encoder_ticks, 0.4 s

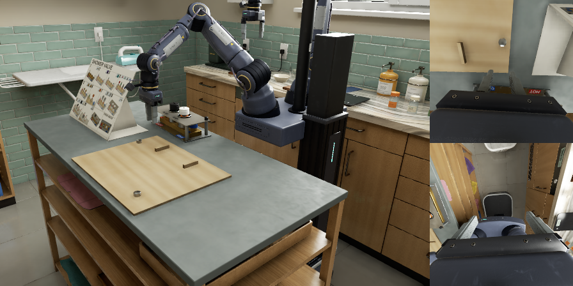R joints -42 10 -3 91 -15 92 39, 348 -80 366, 0 0 -100, 0 -100 0, 110. L joints 4 46 -87 100 50 61 -13, 258 566 94, 0 0 -100, 100 -7 0, 36. Torso joints 562. Base. Camera -948 1272 563, 70 -60 -38, -65 -76 1
1575,2164,2009,3078,1877,3094,2494,110,2089,2571,1061,3182,2613,2746,1896,36,562,0,0,2048

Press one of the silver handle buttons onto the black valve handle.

1575,2164,2008,3077,1877,3095,2494,110,2253,2616,1147,3041,2648,2772,1889,36,562,0,0,2048
